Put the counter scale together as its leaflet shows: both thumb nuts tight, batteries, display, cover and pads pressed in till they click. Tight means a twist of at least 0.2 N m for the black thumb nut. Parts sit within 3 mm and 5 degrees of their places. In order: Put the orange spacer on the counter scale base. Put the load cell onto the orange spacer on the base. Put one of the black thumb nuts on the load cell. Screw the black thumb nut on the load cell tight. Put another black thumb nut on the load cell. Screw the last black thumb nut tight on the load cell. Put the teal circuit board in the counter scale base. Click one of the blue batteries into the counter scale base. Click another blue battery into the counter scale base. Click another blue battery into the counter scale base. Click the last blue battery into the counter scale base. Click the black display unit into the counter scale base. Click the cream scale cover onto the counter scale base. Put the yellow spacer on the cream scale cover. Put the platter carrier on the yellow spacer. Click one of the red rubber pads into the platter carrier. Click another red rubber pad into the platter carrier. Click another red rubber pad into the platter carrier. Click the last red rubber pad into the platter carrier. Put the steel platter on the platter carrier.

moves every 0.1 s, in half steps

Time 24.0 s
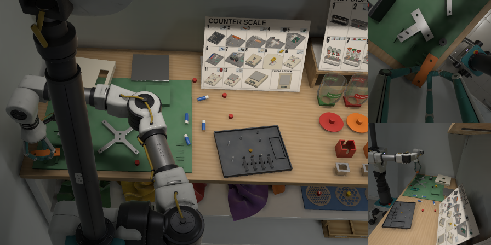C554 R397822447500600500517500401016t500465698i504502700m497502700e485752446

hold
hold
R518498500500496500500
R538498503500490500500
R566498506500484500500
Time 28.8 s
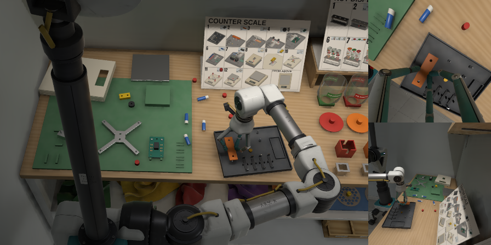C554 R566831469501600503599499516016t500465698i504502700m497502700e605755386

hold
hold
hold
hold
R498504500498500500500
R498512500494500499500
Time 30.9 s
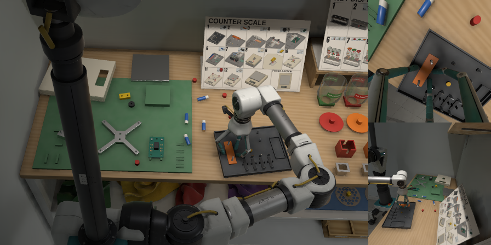C554 R566838469501600496599499517035t500460698i514508699m485508700e604757391

Rt500502500i505502503m503499500
Ri502500503m503498500
Ri499499502
Ri497499501
Ri496498500
Ri495498498
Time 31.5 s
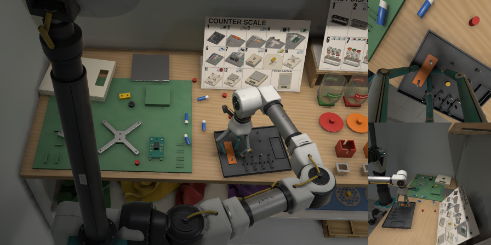C554 R566837469501600497599499517031t500461698i512507701m489507700e604757391

Ri496498497
R498492498i498499497
R498480498i502502498
R498464498t500499500i503502501
R498454498t500498501
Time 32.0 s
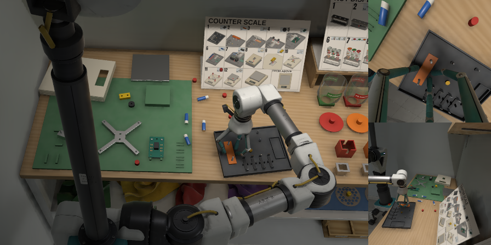C554 R566836469501600497599499517029t500461698i509506697m489506700e604756391

R498452498t500498501i502500502
R498458498t500498501i501500501
R498470498
hold
hold
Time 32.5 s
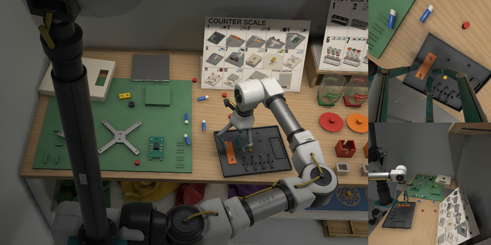C554 R567828469501600497599499517033t500458699i512507699m489506700e604754390

hold
R494480499t500512500i515509500m485509500
R488466498
R470462500500494500500
R447470501500490500500i503502500
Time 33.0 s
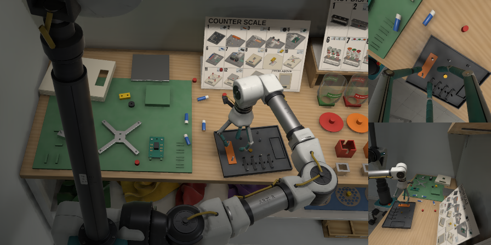C554 R564823469501600496598500518048t500470700i526515700m474515700e604753391

R419482506500484500500
R392492508500480500500e475496553
R368496509500474500500
R350498509500472500500
R339498510502468502500
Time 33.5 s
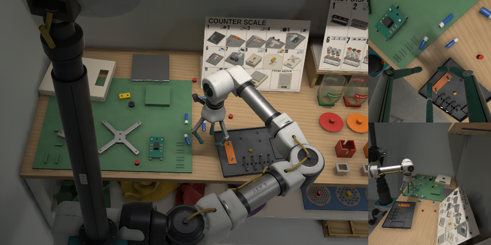C554 R538822471502600497594499535048t500470700i526515700m474515700e597753404

R336498509502468502500
R334498509502468502500e423502595
R334498509500468502500e413500596
R333498511500468502500e406500593
R335498511502468502500e398502588
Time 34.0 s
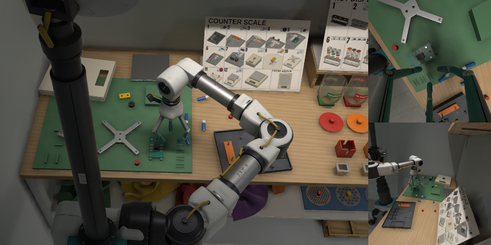C554 R502822473501600497582500557048t500470700i526515700m474515700e579753426

R335498511502468502500e391502583
R336496509502468502500
R334496509502468502500
R334498509502468502500
R334498509502468502500
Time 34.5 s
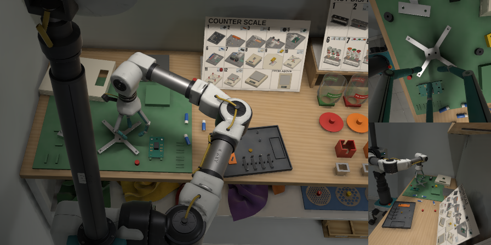C554 R466822476501600498566501575048t500470700i526515700m474515700e551753443

R336498509502468502500
R335498511502468502500
R337498512504468502500
R343498510504468502500
R352498507504470502500
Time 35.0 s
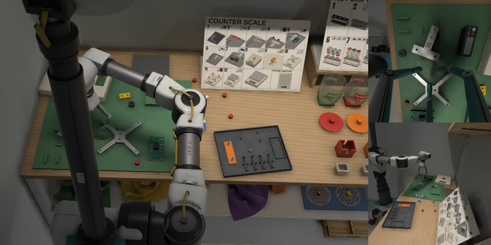C554 R435822478501600499548501588048t500470700i526515700m474515700e518753450

R372498506502476500500
R395502505502480500500
R423506504502486500500
R449510502504490502500
R472508500
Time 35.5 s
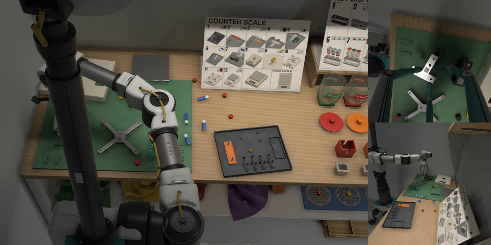C554 R413823480501600499535501594048t500470700i526515700m474515700e496753449

hold
hold
hold
hold
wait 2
R501500496
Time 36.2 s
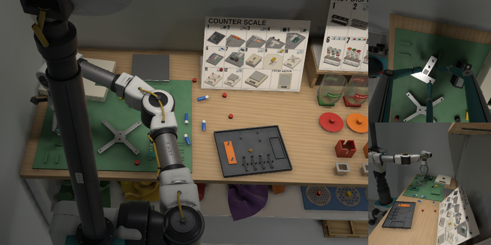C554 R411824480500600500534500594048t500470700i526515700m474515700e495753448

hold
hold
R500498498
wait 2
R500516498
R500534498
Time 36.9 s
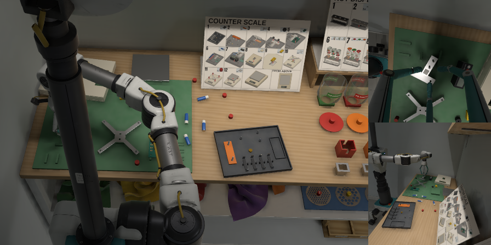C554 R412826480500600500534500594048t500470700i526515700m474515700e496753449

R500548498498500498500
R498550498
R498542498
R499532496
R500518498
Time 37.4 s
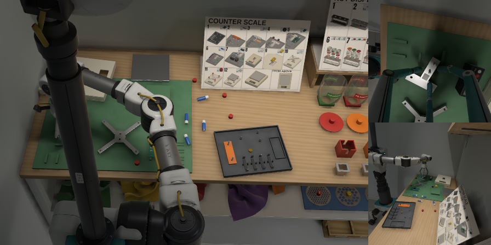C554 R412835479501600499534500594048t500470700i526515700m474515700e495758448

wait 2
R498498498
hold
Rt500513500i491495500m509495500
Rt500512501
Rt500512500i493496500m507496500
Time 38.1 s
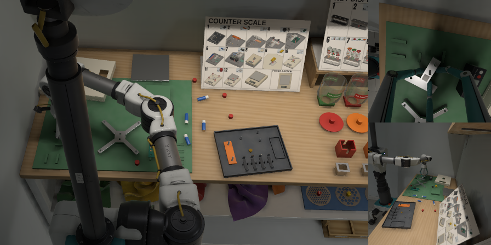C554 R412836479501600499534500594036t500477700i521513700m479513700e495759448

Rt500513500i495496500m505496500
Rt500514499i494494499m506494499
Rt500517497i493490498m507491498
Rt500522493i492487496m508488496
Rt500523492i491484494m509485494
Ri492482494m509483494
hold
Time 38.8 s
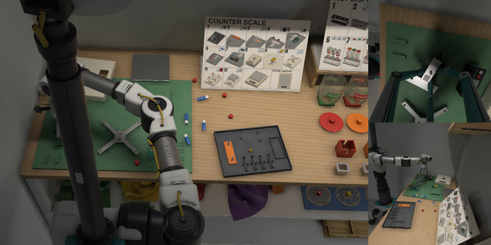C554 R412836479501600499534501594029t500482702i518513700m482513700e495759448

hold
R498492498
R498484498
R498470498
R498458498
R500448498
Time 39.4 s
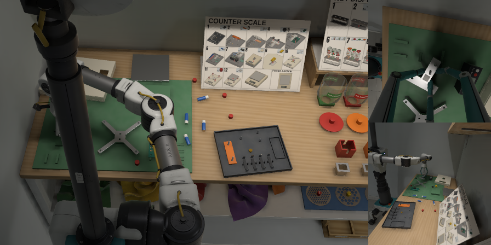C554 R412832479501600499534500594029t500481702i518512700m482512700e495757448

R500444498
R498444498
R498452498
R498468498
R498482498
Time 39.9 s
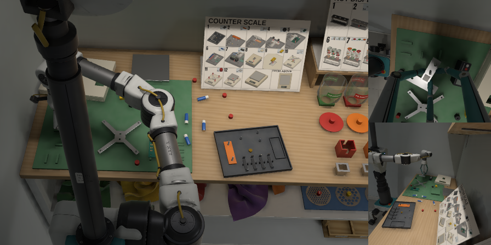C554 R412822480501600499534500594029t500481702i518512700m482512700e495751448

hold
hold
hold
R512498498500506500500
R529498496502512500500
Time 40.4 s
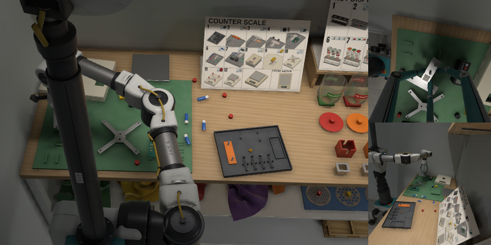C554 R412821479501600499535500594029t500481702i518512700m482512700e495751448

R551498494502522500500
R567496492502532500500
R588496491500542500500
R604496491500550500500
R624498490500558500500
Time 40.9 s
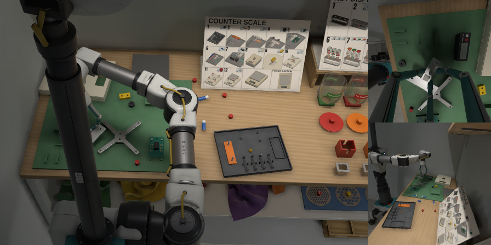C554 R428821478500600501557499582028t500481702i518512700m482512699e512751450

R641496488500566500500
R653496485500572500500
R659496486500576502500
R661498486500576502500
R663498486500578500500
